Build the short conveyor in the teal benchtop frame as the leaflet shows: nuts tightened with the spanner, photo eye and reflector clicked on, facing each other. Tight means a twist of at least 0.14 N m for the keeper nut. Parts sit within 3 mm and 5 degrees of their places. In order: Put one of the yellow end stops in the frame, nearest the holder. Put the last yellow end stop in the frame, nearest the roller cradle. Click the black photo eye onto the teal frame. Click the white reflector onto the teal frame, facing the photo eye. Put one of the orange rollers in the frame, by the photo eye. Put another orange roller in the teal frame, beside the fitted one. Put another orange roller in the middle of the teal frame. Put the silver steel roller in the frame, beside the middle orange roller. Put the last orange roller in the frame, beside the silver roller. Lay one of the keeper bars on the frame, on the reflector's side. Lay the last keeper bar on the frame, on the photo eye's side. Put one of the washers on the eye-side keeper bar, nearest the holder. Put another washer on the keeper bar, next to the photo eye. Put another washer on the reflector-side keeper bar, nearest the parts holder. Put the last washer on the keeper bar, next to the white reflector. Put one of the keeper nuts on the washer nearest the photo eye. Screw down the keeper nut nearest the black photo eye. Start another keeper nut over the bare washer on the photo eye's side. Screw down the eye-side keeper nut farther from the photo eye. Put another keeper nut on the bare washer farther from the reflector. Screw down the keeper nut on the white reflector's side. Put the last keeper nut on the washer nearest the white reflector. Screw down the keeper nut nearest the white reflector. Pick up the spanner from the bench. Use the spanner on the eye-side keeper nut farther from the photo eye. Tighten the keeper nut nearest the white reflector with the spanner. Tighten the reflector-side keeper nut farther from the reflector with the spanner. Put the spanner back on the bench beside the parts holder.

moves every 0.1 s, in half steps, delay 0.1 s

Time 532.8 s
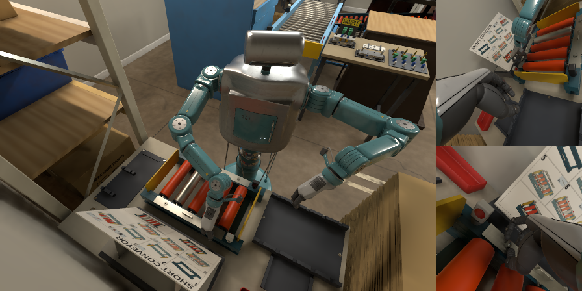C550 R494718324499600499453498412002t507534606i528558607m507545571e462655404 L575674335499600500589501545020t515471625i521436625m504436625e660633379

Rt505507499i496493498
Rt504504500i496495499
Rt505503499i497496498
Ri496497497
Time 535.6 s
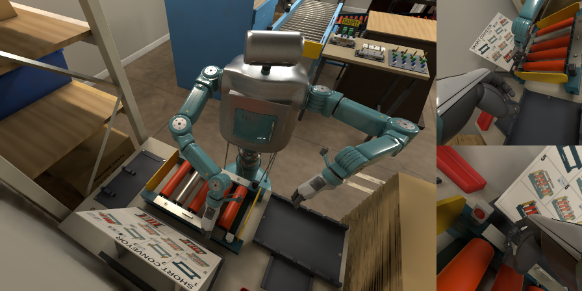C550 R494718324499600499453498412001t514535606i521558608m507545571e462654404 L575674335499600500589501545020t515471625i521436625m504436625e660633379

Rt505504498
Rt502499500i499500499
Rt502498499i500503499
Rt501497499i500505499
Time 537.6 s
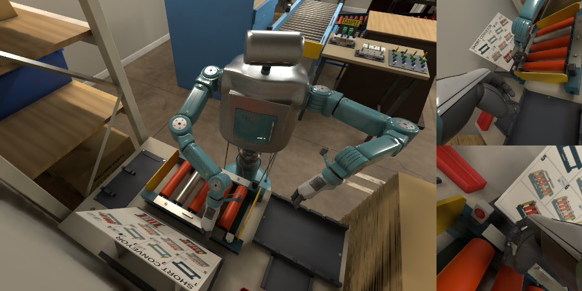C550 R494718324499600498453498412002t515535606i521558608m507545571e462654404 L575674335499600500589501545020t515471625i521436625m504436625e660633379

Rt504504498
Rt502499499i499502499
Rt501498499i499505499
Rt500498499i500505499
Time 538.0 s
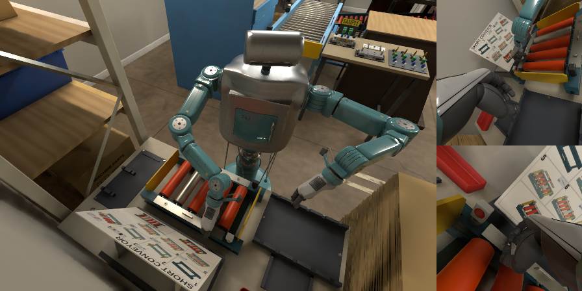C550 R494719324499600499453498412003t518534606i519559607m507545571e462655404 L575674335499600500589501545020t515471625i521436625m504436625e660633379

Rt496499500i504502500
Rt491500500i508499500
Rt489502500i509496500
Ri506496500
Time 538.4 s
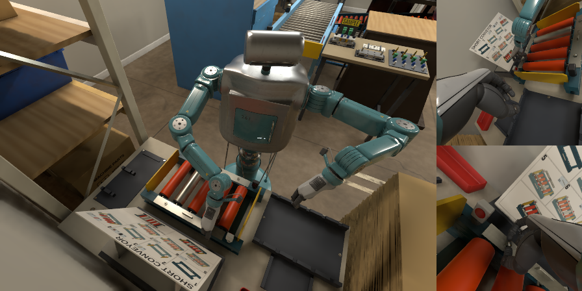C550 R494719324499600499453498412006t512532605i524562607m507545571e462655404 L575674335499600500589501545020t515471625i521436625m504436625e660633379

Rt497504500i501495500
Rt503506500i498494499
Rt505507499i496493498
Rt505504499
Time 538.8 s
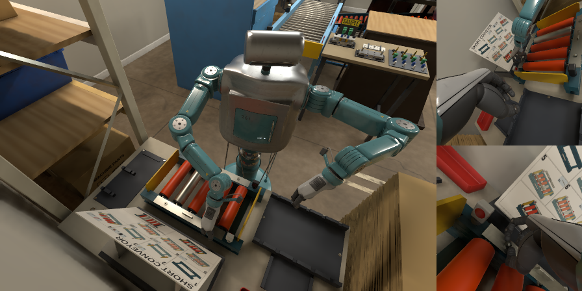C550 R494719324499600499453498412000t508537606i527555607m507545571e462655404 L575674335499600500589501545020t515471625i521436625m504436625e660633379

hold
Rt505503498i496497498
R500502500t506503498
Rt506503498i495497498
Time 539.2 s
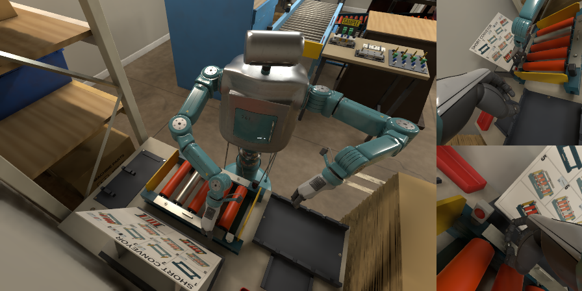C550 R494718324499600499453498412000t510536606i525556608m507545571e462655404 L575674335499600500589501545020t515471625i521436625m504436625e660633379

Rt506503498
Rt506504498i496496498
Rt505504498
Rt505504498
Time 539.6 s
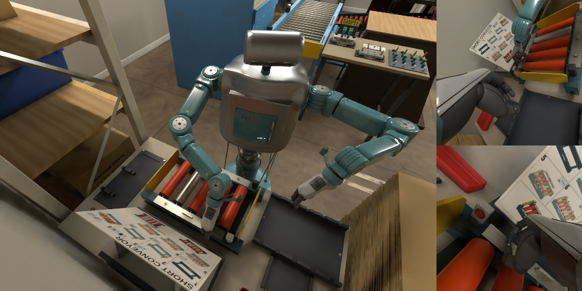C550 R494718324499600498453498412002t516535606i520558608m507545571e462655404 L575674335499600500589501545020t515471625i521436625m504436625e660633379

Rt502499499i499501499
Rt502498499i499504499
Rt501498499i500505499
Rt498498500i503503500
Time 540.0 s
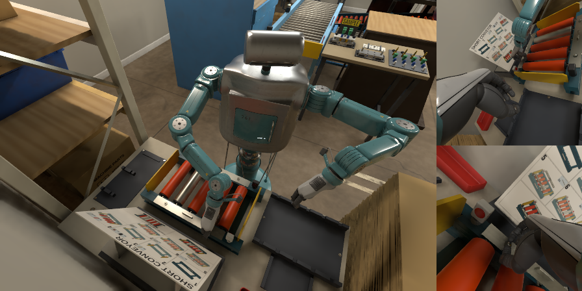C550 R494719324499600499453498412005t518533605i518560607m507545571e462655404 L575674335499600500589501545020t515471625i521436625m504436625e660633379

Rt493500500i507500500
Rt489502500i509497500
Rt490503500i507496500
Rt495503500i503496500
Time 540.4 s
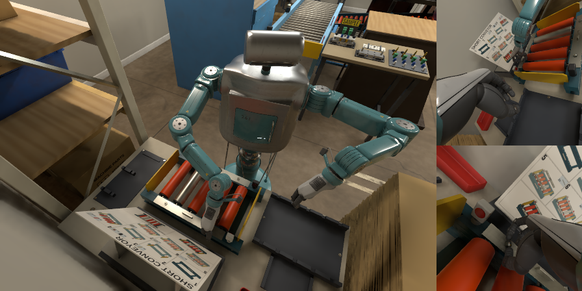C550 R494719324499600499453498412005t510533605i526561607m507545571e462655404 L575674335499600500589501545020t515471625i521436625m504436625e660633379

Rt501505499i499494499
Rt504507499i496493499
Rt505505499
Rt505504499
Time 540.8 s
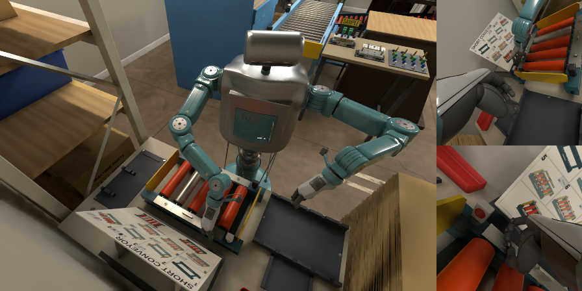C550 R494719324499600498453498412000t508537606i527556608m507545571e462655404 L575674335499600500589501545020t515471625i521436625m504436625e660633379

Ri497496497
Rt506503498i496496497
Rt507503498i495496497
Rt508503498i495496497
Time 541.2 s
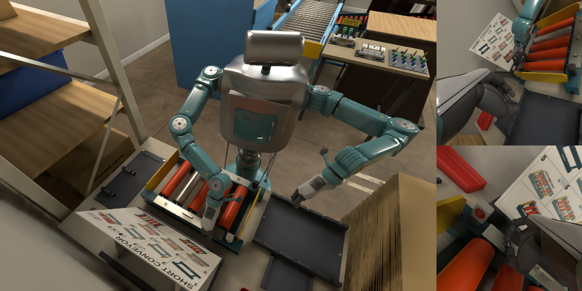C550 R494718324499600498453498412000t509536606i525557608m507545571e462655404 L575674335499600500589501545020t515471625i521436625m504436625e660633379

Rt508504498i496496497
Rt508504498i497495497
Rt507504497
hold
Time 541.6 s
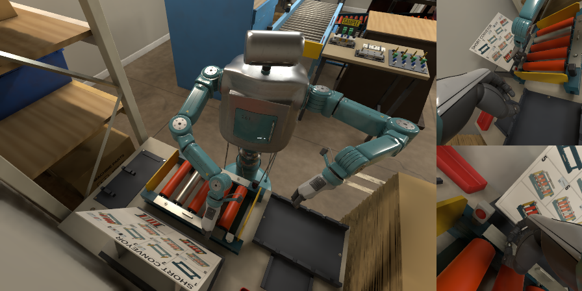C550 R494718323499600499454498411003t515534607i520560609m507545571e462655404 L575674335499600500589501545020t515471625i521436625m504436625e660633379

Rt503502498i500497497
Rt502500499i499501498
Rt502498499i499503499
Rt500498499
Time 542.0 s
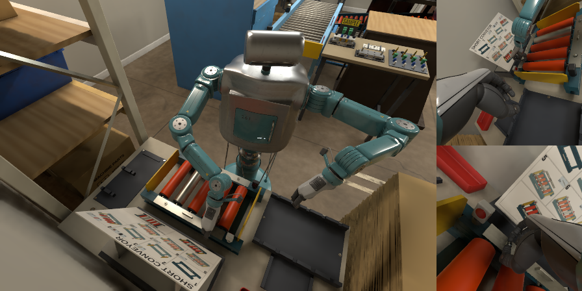C550 R494719324499600499453498412004t519533606i518560607m507545571e462655404 L575674335499600500589501545020t515471625i521436625m504436625e660633379

hold
Rt499499500i501501500
hold
Ri499500500
Rt500499501i499501500m500499502
Rt499499501m500499503
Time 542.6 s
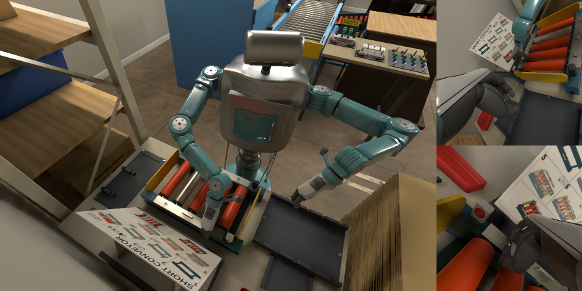C550 R494719324499600499453498412008t518531605i519563607m507545571e462655404 L575674335499600500589501545020t515471625i521436625m504436625e660633379

Rm500500502
Rm500500502 Lt500502500i500496501m500501499
Lt500512502i499485503m501511490
Lt500527502i496470502m501519473
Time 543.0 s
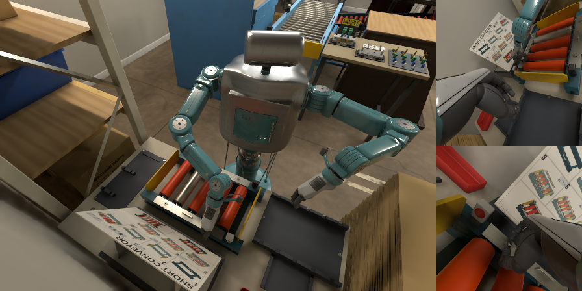C550 R494719324499600499453498412009t517530606i518564607m507544574e462655404 L575674335499600500589501545022t515472625i521434626m504437625e660633379

Lt500535499i495467498m502520462
Lt500530496i495474495m501508465
Lm501501476
Lm500499488
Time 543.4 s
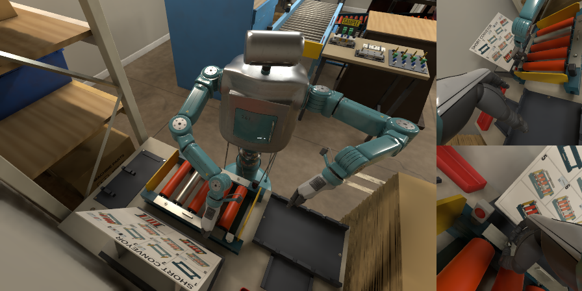C550 R494719324499600499453498412009t517530606i518564607m507544575e462655404 L575674335499600500589501545064t515508624i516401626m506457582e660633379

Lm500500495
Lt501500500i500501500
R498478501 L511502501500494500500t501494501i500506500
R498450504 L527504501500486500500t500488501i500511500
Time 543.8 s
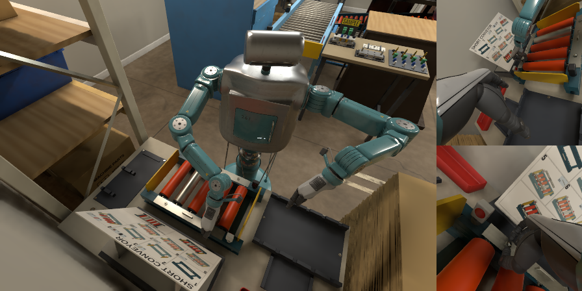C550 R494718324499600499453499412009t517530606i518564607m507544575e462655404 L575674335499600500589501546068t515512623i515400626m506456575e660633379

R485440530500490500500e451462516 L541506503500480500500t500486500
R469450566500476500500 L548506505500476500500t500487496i500510491
R453464592503466500500 L549506504500474500500t500488490i500512483
R450474600503462500500 L549506504500474500500t501488484i501511484
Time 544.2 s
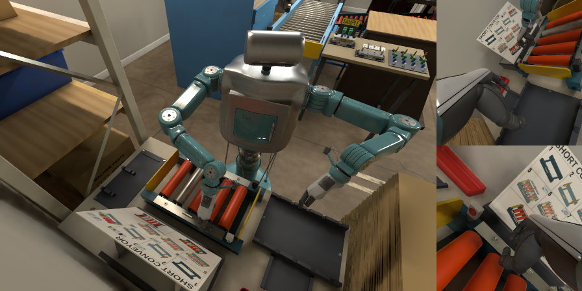C550 R489707333499600498463498407009t517530606i518564607m507544575e452648408 L584676335499600500581501559044t516495622i515415621m506456575e665634384

R450478600502460499500 L551508503502474499500t500491486i501509490
R451480601502458499500 L552508504502472499500t500489491i501510497
R449480603503460500500e423474608 L551508503500472500500t501489496i501506499
R449480603503460500500e435472614 L551508503499474498500t501492499i501505500
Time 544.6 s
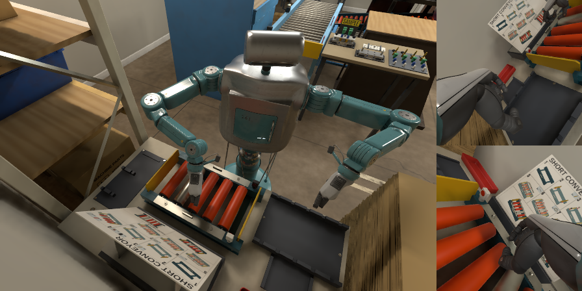C550 R479702354500600498491498400009t517530606i518564607m507544575e431645428 L595677336499600500568501574024t516481607i517428608m506456575e671635392

R451480601502460499500e447474620 L551508503500474497500t500498500i500503500
R451480601502458499500 L551506503502474499500t500501500
R449482603503458500500 L552506504500474500500t500501500
R449482603503460500500 L552508504500474500500t500501500
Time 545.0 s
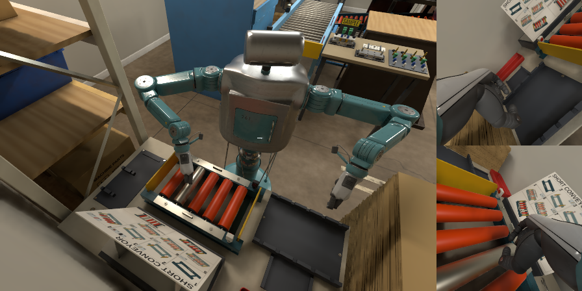C550 R469698375500600498521499402009t517530606i518564607m507544575e420639453 L606679336500600500552500585018t517477606i517432608m506456575e676636400

R449480603503460500500 L551508503500474500500t500498500i500504499m500500499
R449480603503460500500 L551508503502474499500t500497500i500501500m501500500
R450480600502460499500 L551506503502474499500i500502499m500500499
R450480600502460499500 L551506503499474498500i500498500m500500501
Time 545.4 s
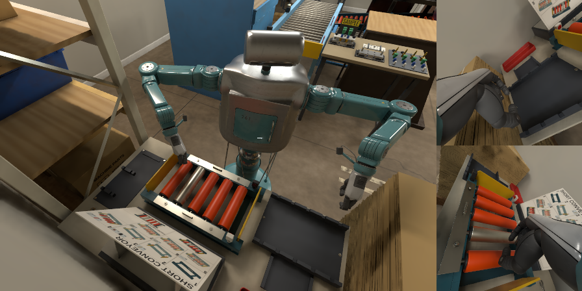C550 R458694397499600499547499412009t517530606i518564607m507544575e418637480 L617680337500600500535500594015t517475606i517434607m506456574e679636408

R450480600502460499500 L547508504499474498500
R450480600503460500500 L542508504500478500500
R455482590503464500500e530508569 L532506502502484499500
R463484576502468499500e526512551 L521502501502488499500
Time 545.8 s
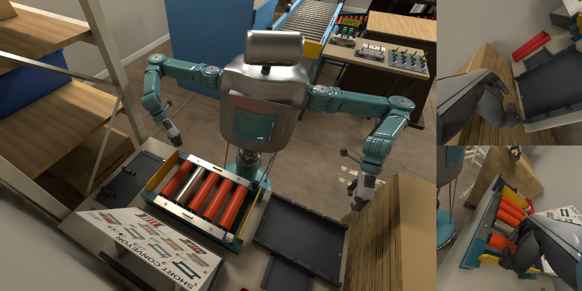C550 R448689417500600499570500429009t517530606i518564607m507544575e424637502 L626682338500600500519500598014t517474606i517432607m506456575e681636415

R471490557502476499500 L512502498
R480494539503484500500 L504500499
R489496522503492500500
hold
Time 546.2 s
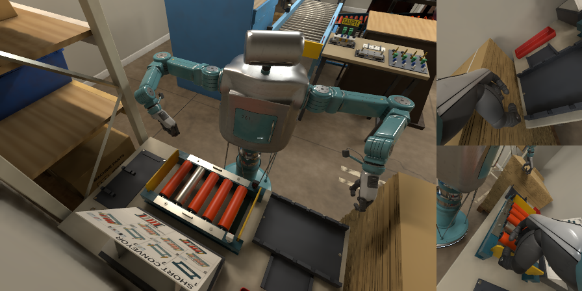C550 R443687428500600499580500440009t517530606i518564607m507544575e429639510 L628682338500600500515500599014t517474606i517432607m506456575e681636416

hold
R499500498500500500500
hold
hold
B500499496
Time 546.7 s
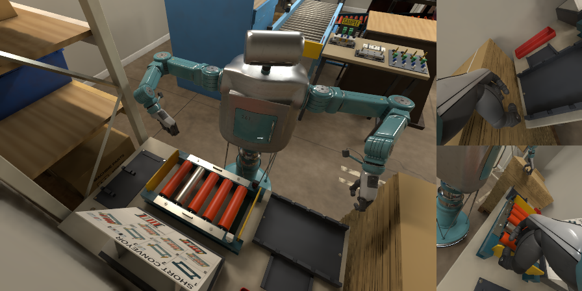C550 R443687429500600500580500441009t517530606i518564607m507544575e429639511 L628682338500600500515500599014t517474606i517432607m506456575e681636416

B500497487
B499494476
R498502501 B499491464
B499489454
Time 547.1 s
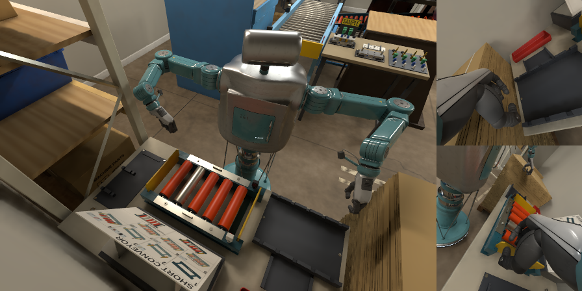C550 R439687435500600500577500437009t517530606i518564607m507544575e429639516 L620682335500600500520500598014t517474606i517432607m506456575e678636412

B498487445
B498485437
B498484431
B497483427
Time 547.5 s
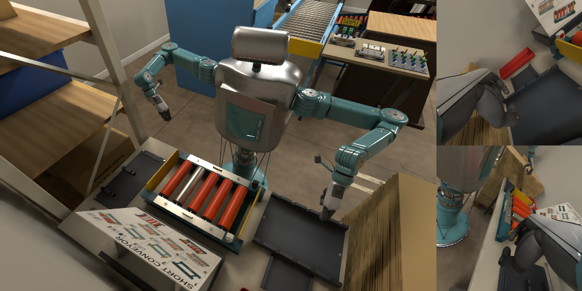C550 R430687459500600500565500424009t517530606i518564607m507544575e434639538 L590682328500600500537499593014t517474606i517432607m506456575e662636395

B497482424
B497482422
B497482423
B497483426
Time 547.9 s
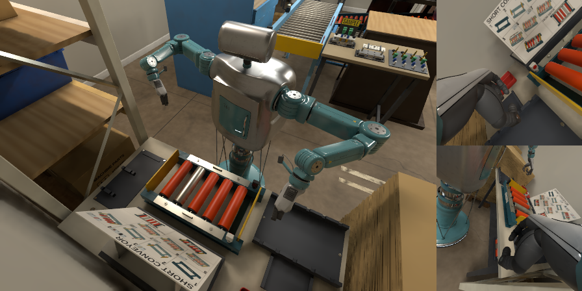C550 R425687492500600499545500411009t517530606i518564607m507544575e447639568 L550682328501600500557499582014t517474606i517432607m506456575e636636376

B498484431
B498485436
B498487444
B498489453
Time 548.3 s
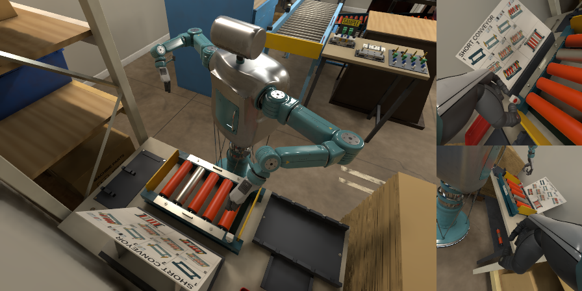C550 R426687522500600499526500403009t517530606i518564607m507544575e465639593 L515682336501600500573499568014t517474606i517432607m506456575e608636365

B499491462
B500493473
B500496485
B501498493
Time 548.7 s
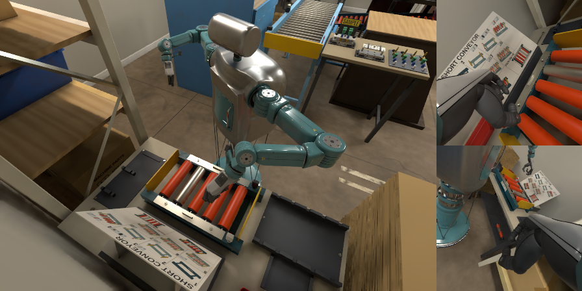C550 R429687537500600499516499401009t517530606i518564607m507544575e477639604 L499682342501600500580499560014t517474606i517432607m506456575e592636361

B507497488
B517493475
L494502499500500500500 B526488459
B534484447
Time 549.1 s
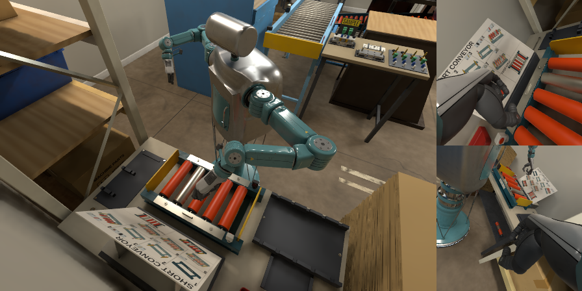C550 R428687542500600500510500401009t517530606i518564607m507544575e478639607 L486682344500600500583500556014t517474606i517432607m506456575e583636359

L498500501 B540481437
B543479431
B544478429
B543478431
